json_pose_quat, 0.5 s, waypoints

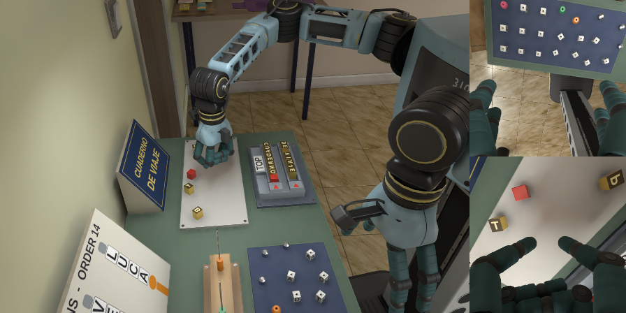R 521 -203 945, -1 0 -100, -87 -50 1, 23, tips 19 -20 131, 19 20 131, -19 -19 81, -19 12 105. L 360 241 1091, 0 0 -100, 0 -100 0, 112, tips 19 66 131, 19 -66 131, -19 -66 131, -19 66 131. Base. Camera 607 480 1504, -15 -77 -62, -98 21 -3
{"right": {"position": [0.521, -0.203, 0.945], "rotation": [0.003, 0.866, -0.500, -0.007], "gripper": 0.023, "thumb": [0.019, -0.020, 0.131], "index": [0.019, 0.020, 0.131], "middle": [-0.019, -0.019, 0.081], "ring": [-0.019, 0.012, 0.105]}, "left": {"position": [0.360, 0.241, 1.091], "rotation": [0.001, 1.000, 0.001, 0.000], "gripper": 0.112, "thumb": [0.019, 0.066, 0.131], "index": [0.019, -0.066, 0.131], "middle": [-0.019, -0.066, 0.131], "ring": [-0.019, 0.066, 0.131]}, "base": [0.000, 0.000, 0.000]}

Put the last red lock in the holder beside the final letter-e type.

{"right": {"position": [0.572, -0.233, 0.918], "rotation": [-0.001, 0.921, -0.390, -0.001], "middle": [-0.019, -0.022, 0.085], "ring": [-0.019, 0.020, 0.095]}, "left": {"rotation": [0.000, 1.000, 0.001, -0.001]}}
